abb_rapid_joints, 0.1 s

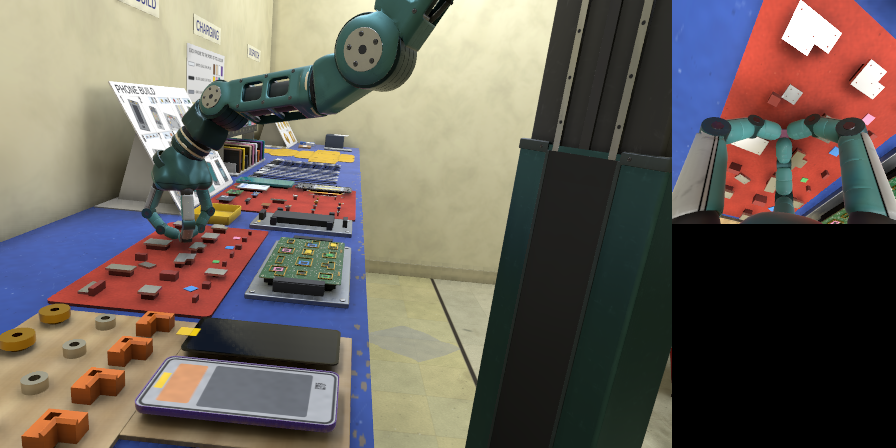R joints 49 24 55 23 -44 144, 421 -343 11, 0 0 -100, -91 41 0, 10, tips 0 -13 136, 11 7 137, -12 7 136. Torso joints 812. Base. Camera 474 457 262, -38 -89 -25, -93 37 9
MoveAbsJ [48.6,23.7,54.9,22.7,-43.5,143.7], vmax, fine, tool0;
g_MoveTo 9.6;
Set_thumb [0.0,-12.8,136.1];
Set_index [11.4,6.6,136.6];
Set_middle [-11.6,6.7,136.4];
Set_torso [812.5];
Set_base [0.0,0.0,0.0];

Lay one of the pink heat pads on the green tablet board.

MoveAbsJ [48.7,21.6,61.2,22.2,-48.0,144.0], vmax, fine, tool0;
g_MoveTo 6.8;
Set_thumb [0.0,-12.0,135.5];
Set_index [10.4,6.3,136.1];
Set_middle [-10.6,6.5,136.1];
